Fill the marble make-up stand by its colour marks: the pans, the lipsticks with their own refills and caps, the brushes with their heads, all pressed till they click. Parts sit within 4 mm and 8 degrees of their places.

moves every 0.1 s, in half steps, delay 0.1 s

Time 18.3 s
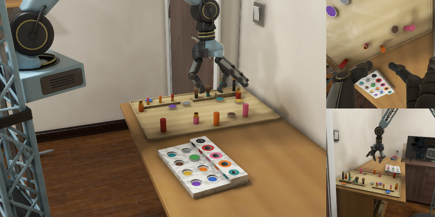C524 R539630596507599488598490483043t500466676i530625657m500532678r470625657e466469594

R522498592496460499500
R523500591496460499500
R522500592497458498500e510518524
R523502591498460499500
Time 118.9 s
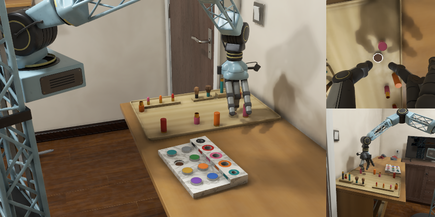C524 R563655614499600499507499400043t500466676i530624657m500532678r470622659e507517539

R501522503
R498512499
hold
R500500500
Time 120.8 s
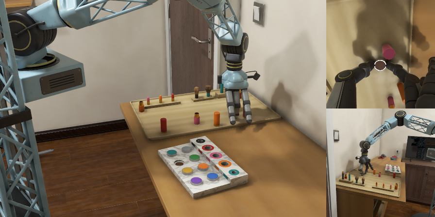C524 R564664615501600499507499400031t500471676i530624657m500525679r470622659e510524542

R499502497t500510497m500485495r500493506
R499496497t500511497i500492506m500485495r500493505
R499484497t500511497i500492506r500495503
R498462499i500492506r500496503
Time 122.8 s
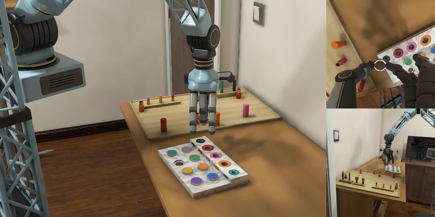C524 R527644557501600499485499401028t500472676i530595676m500523678r470595676e473487504

R438514405499510502500
R439520408499510502500
R444526411499510502500
R452532424500510500500
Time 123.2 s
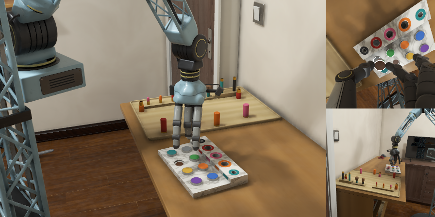C524 R515647538500600498477498403028t500472676i530595676m500523678r470595676e463484496

R461536440500508500500
R475534462
R486530481
R494520491
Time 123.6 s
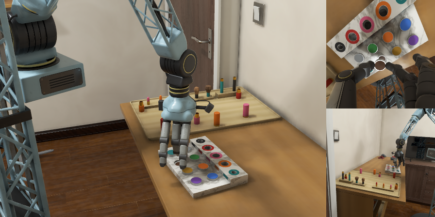C524 R507654525500600499472499404028t500472676i530595676m500523678r470595676e459485490

R497510498
hold
hold
hold
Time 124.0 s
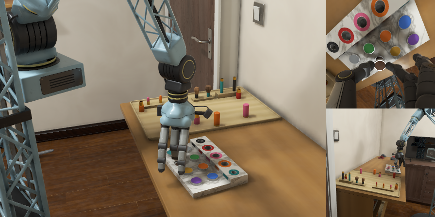C524 R506656524500600498472498404028t500472676i530595676m500523678r470595676e461487490

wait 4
R500512500503502499500
R499524502504502498500
R500526500504500498500
R502516501t500508498m500489497
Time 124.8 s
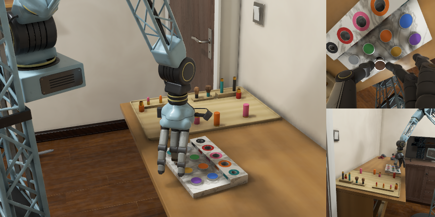C524 R506659524500600500471500404028t500472676i530595676m500523678r470595676e462489489

R500508500t500503499m500496499
R500506500t500499500m500501500
hold
Rt500499500
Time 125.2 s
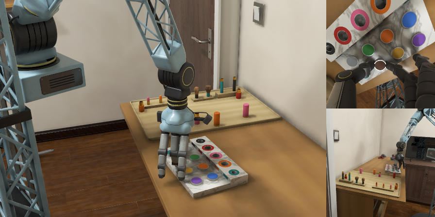C524 R506661524501600501472501404030t500471676i530595676m500524678r470595676e463490489

Rt500499500m500501500
Rt500497500m500503500
Rt500494500i500510495m500508500r500510495
Rt500493500i500517491m500508500r500517491
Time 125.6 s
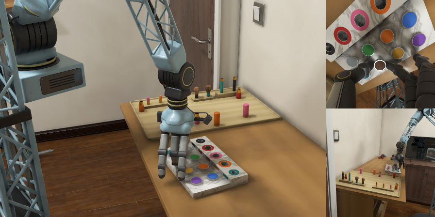C524 R506661524501600501472501404033t500469676i530595676m500526678r470595676e463490489

Ri500517490m500508500r500517490
Rt500496500i500516489r500516489
R500498500t500501500i500515488m500502500r500515488
R498490499t500503499i500510492m500495499r500510492
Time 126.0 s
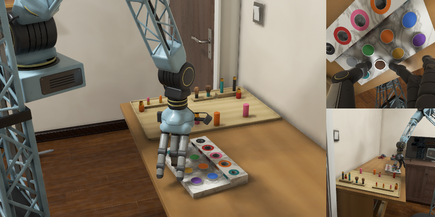C524 R506661524501600501472501404047t500463676i530616664m500533678r470616664e463490489

R497480493497500501500t500508499i500500501m500489498r500500501
R493476481493500503500t500510497i500493505m500484496r500494505
R490480469488500504500t500499500i500502498m500502501r500502498
R491492467487500505500t500497501
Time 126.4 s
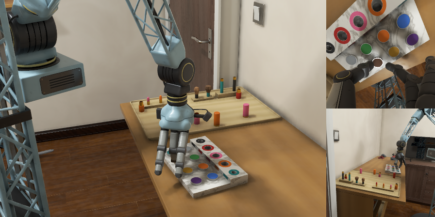C524 R505658521500600498472498404027t500471674i530617663m500521675r470617663e461488490

R492504473489500505500r500505496
R496516485493500503500i500503498m500504501
R497522493r500505496
R500526500r500505496
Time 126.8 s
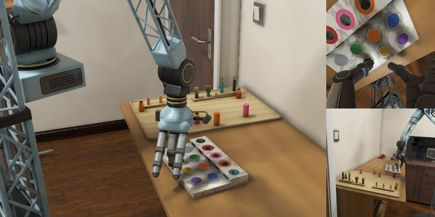C524 R504658517498600492472491404039t500468675i530625656m500530678r470620661e463487492

R499534497
R498534496t500497502
Rt500495503
Rt500494504
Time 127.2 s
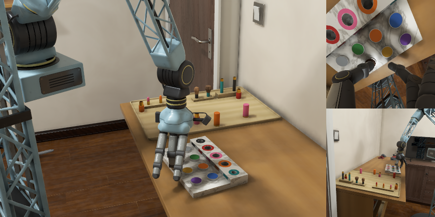C524 R504660518499600494473494404037t500471673i530625657m500531678r470624657e463488491

Rt500493505
R498526492
R498516492t500491506
R497500493t500491506
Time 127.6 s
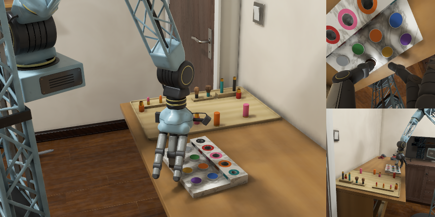C524 R504659517499600495472495404037t500471673i530625657m500531678r470625657e462488490

R499480497t500491505
R502460504t500498502m500498500
R507434512t500507499m500495500
R509422518t500510498
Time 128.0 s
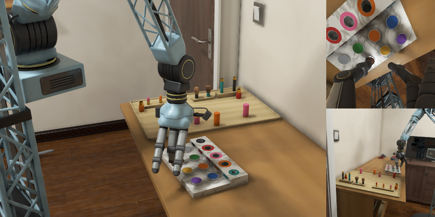C524 R504654517498600492472491404043t500464678i530625657m500530678r470625657e460485492

R514430526t500507498m500499500
R516448530t500508498i500499501m500495499r500498502e479476513
R511472519t500502499i500500499m500499500r500500499
Rt500503499i500499500m500497499r500499500
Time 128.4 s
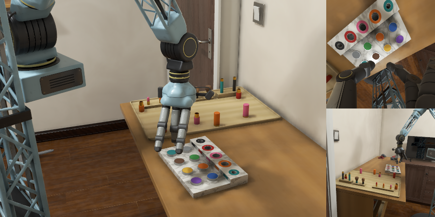C524 R507641522498600490472490404028t500473676i530624657m500525678r470624657e454476497

Rt500499500i500501499m500500501r500501499
Ri500503497r500503497
Rt500499500i500503497r500503497
R502500501i500505496r500505496
R504500501500498500500
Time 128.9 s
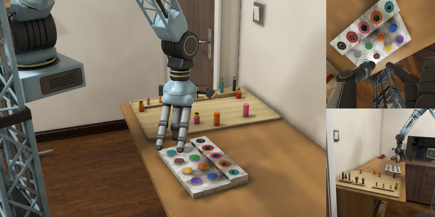C524 R507640522497600491472490404028t500473676i530620661m500525678r470620661e453476497

R508502498499496497500i500505496r500505496
R513502499498494496500r500503497
R517500500496490495500r500501499
R522500500497486493500
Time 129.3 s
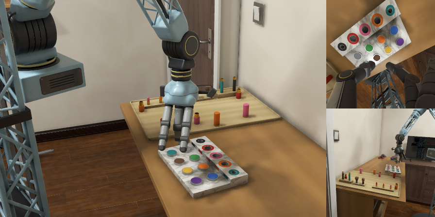C524 R509641522499599490475490404028t500473676i530624657m500525679r470624657e454476497

R524502500498484492500
R529502500497482491500e512496518
R535500502495480489500e515494524
R540498505495476489500e515494524
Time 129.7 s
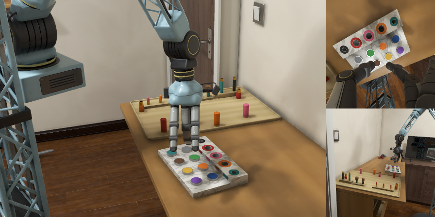C524 R515641522506599488486489402028t500473676i530625657m500525679r470625657e455476499

R542498506495474489500
R545498509495472487500
R546496514495468487500e515494524
R545494519495466487500e516494530
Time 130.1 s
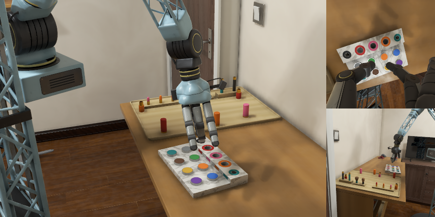C524 R524641524517598487505486401028t500473676i530625657m500525679r470625657e458475503

R548494522495464487500e516494530
R550494526495462487500e516494530
R548492530495458487500e515494532
R544490535495456487500e515494532
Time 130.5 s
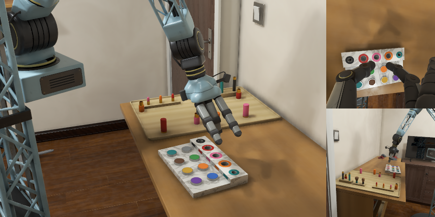C524 R534639529528595490529481406028t500473676i530625657m500525679r470625657e462474509

R540490541495454489500e515494532
R539492546494454491500e516494533
R534492550494452491500e515496534
R529492551494450491500e514496533
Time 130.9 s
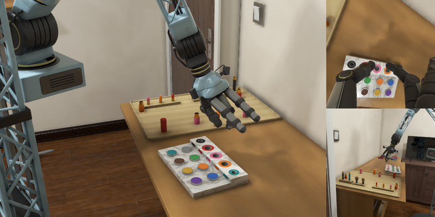C524 R542638537537593497556475421028t500473676i530625657m500525679r470625657e465473516

R522492553494448494500e511496534
R518494556493448496500e511496534
R512496561492446497500e513496538
R505498568494446498500e515496542
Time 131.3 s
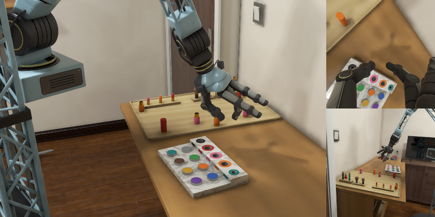C524 R547637549540591507580469448028t500473676i530625657m500525679r470625657e468471524

R500498575494450501500e516496544
R496500577493452503500e514498548
R493500578492454502500e511498551
R488502571493456503500e510498550
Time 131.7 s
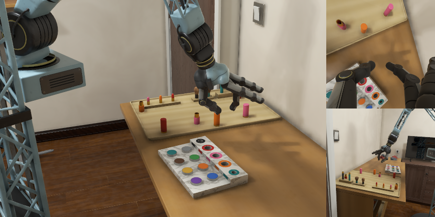C524 R546636564535592516593468481028t500473676i530625657m500525679r470625657e471470533

R483502568493456503500e510496550
R481502564492456504500e509496552
R479500560491456503500e505496549
R479502553489458505500e504496548
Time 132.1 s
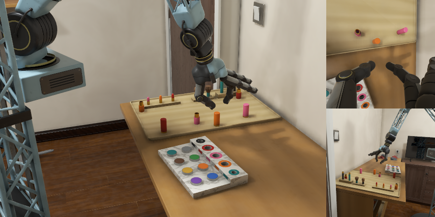C524 R543637577528594521594469512028t500473676i530625657m500525679r470625657e473470544

R476502549489460505500
R475502544489462505500
R476500539489464505500
R477500535489466505500
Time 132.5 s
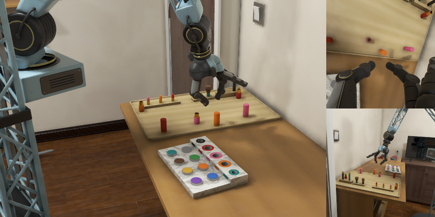C524 R537637587519596521588474540028t500473676i530625657m500525679r470625657e473469553

R477502530489466505500
R478502526489468505500e499498533
R480500523489470505500e499498531
R482498519489472505500e496498531
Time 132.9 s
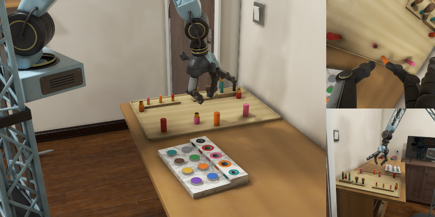C524 R533638593511598517576480562028t500473676i530625657m500525679r470625657e473468562

R483498518491474503500e495498533
R484498513491476503500e494498530
R485498512491480503500e495498528
R489498509491482503500e496498524
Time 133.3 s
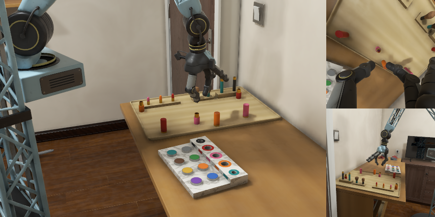C524 R529637596506599512564487576028t500473676i530625657m500525679r470625657e472468568

R492498509492484502500
R491498506492486502500
R492498504494488501500
R495498504496490502500
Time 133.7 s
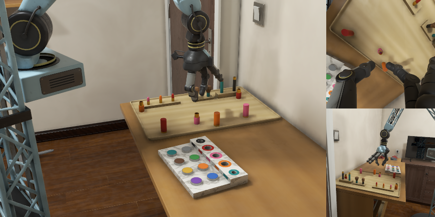C524 R527637597504600507555492583028t500473676i530625657m500525679r470625657e471468573

R496498502496492502500
R499498502497494501500
R499500502
hold
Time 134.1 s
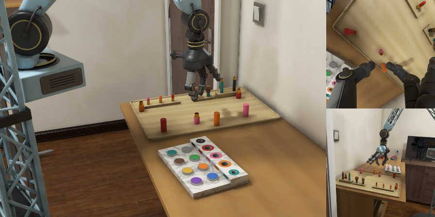C524 R526637598503600505551494586028t500473676i530625657m500525679r470625657e470467574

hold
hold
hold
R499504502
R500512507500502500500
